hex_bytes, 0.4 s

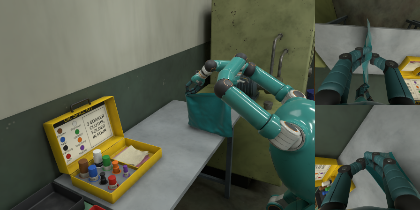R 169 522 1531, -54 77 34, 84 47 29, 0, tips 0 -1 144, 12 1 146, -12 4 147. L 393 520 1390, -20 97 13, -53 0 -85, 0, tips 0 3 144, 12 0 145, -12 -4 147. Base. Camera 1643, -2 37 93, 100 6 0

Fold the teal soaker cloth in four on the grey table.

63E7438DA7E7821769FFA8008008008008008008008008008409C391182D81C7F7FFF800800800800800800800800800800800800
